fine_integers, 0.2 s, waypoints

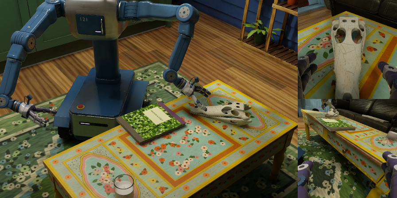R 620 -111 66, 2 96 -28, 96 5 26, 126, tips 0 -75 146, 12 74 147, -12 74 147. L 377 654 82, 5 83 -56, 100 -7 -2, 115, tips 0 67 145, 12 -66 147, -12 -66 147. Camera 1998 588 1181, -82 -12 -56, -15 99 1
62046,-11105,6618,-12661,-16341,-12483,12610,0,-7493,14557,1151,7367,14672,-1152,7367,14672,37674,65401,8153,-17021,-15644,-8852,11546,0,6685,14549,1151,-6586,14663,-1151,-6557,14678

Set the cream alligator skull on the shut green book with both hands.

62043,-11086,6573,-12666,-16349,-12468,12610,0,-7487,14560,1151,7360,14675,-1151,7360,14675,37810,66852,4980,-17739,-15743,-9130,11563,0,6669,14551,1151,-6616,14656,-1151,-6500,14624
